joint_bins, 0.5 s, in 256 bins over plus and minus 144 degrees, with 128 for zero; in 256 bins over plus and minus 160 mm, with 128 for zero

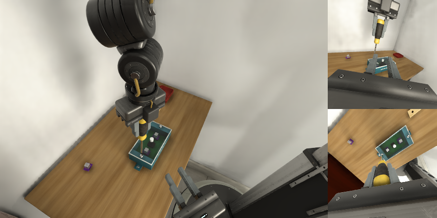R joints 69 29 -103 103 -72 -23 39, 433 -196 942, 0 0 -100, -84 -54 0, 29. L joints 5 14 -55 72 -16 28 5, 354 -74 895, 35 -94 0, -94 -35 0, 28. Torso joints 945. Camera 450 83 1326, -17 -66 -73, -98 15 10

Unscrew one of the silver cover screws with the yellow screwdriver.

128 128 127 128 129 127 180 0 128 128 128 128 128 128 128 64 129
